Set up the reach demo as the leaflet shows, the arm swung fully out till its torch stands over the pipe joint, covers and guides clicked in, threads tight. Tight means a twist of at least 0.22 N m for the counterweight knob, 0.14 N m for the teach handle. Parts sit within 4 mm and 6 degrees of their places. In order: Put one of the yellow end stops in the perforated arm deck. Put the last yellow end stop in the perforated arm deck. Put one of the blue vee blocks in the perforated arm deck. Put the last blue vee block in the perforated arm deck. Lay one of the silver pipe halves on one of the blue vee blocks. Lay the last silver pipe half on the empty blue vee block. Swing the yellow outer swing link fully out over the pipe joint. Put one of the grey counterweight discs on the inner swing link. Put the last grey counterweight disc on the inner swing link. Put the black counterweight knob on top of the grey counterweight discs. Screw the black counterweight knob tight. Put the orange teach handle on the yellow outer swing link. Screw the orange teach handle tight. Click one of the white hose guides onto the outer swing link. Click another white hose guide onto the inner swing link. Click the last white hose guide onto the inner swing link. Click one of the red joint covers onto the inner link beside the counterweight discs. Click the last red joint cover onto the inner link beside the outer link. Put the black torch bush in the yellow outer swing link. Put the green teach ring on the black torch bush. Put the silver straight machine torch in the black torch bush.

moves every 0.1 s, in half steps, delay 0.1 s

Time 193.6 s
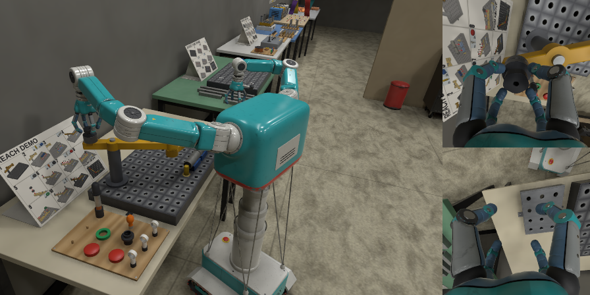C530 R535673680500600500405500470080t500453623i547500623m500547623r453500623e605625693 L380654532500600500569500572051t500533624i532500623m500468623r468500623e434622487

L503496500503388500500
L503496500501388498500
L501496498500388500500
L501496498500388500500
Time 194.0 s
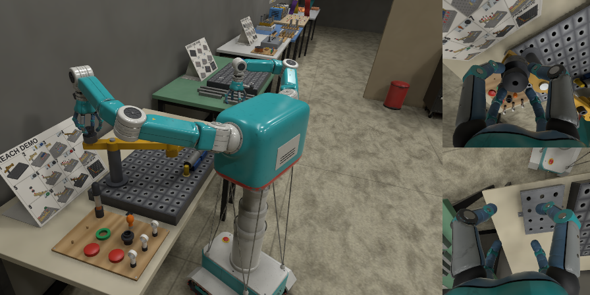C530 R535673680500600500405500470080t500453623i547500623m500547623r453500623e605625693 L381654532500600500493500600051t500533624i532500623m500468623r468500623e434622487

L501496498503388500500e501492498
L501496498503386500500
L501496498500386500500
L501498498500388500500
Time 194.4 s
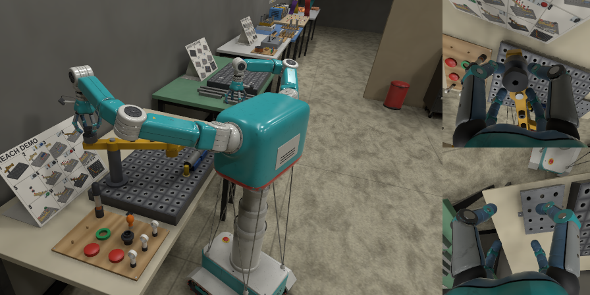C530 R535673680500600500405500470080t500453623i547500623m500547623r453500623e605625693 L381654532500600500422500562051t500533624i532500623m500468623r468500623e434621487

L501496498503388500500
L501496498503388500500
L503496500501388498500
L503496500501388498500
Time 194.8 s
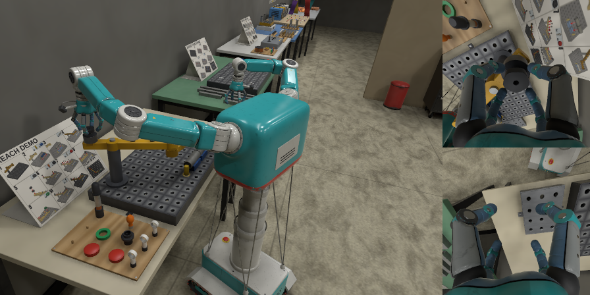C530 R535673680500600500405500470080t500453623i547500623m500547623r453500623e605625693 L380654532500600500401500484051t500533624i532500623m500468623r468500623e434621487

L501496498500388500500
L501496498500388500500
L501496498501388498500e504490501
L500496500503388500500
